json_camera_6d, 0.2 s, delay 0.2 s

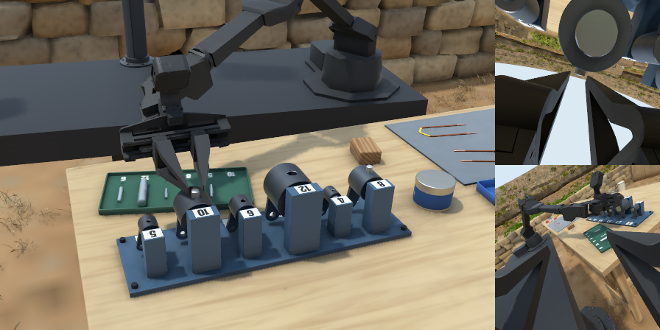R -439 -175 905, 99 14 -8, -16 64 -76, 66. L -69 21 728, 33 63 -70, 94 -16 30, 19. Camera 480, 1 -88 -48
{"right": {"position": [-0.439, -0.175, 0.905], "rotation": [0.058, -0.759, -0.649, -0.155, 0.635, -0.756], "gripper": 0.066}, "left": {"position": [-0.069, 0.021, 0.728], "rotation": [-0.080, 0.761, 0.644, 0.939, -0.160, 0.305], "gripper": 0.019}}

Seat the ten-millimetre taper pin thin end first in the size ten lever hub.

{"right": {"position": [-0.439, -0.175, 0.905], "rotation": [0.056, -0.757, -0.651, -0.155, 0.637, -0.755], "gripper": 0.066}, "left": {"position": [-0.070, 0.015, 0.724], "rotation": [-0.082, 0.758, 0.647, 0.940, -0.157, 0.303], "gripper": 0.018}}
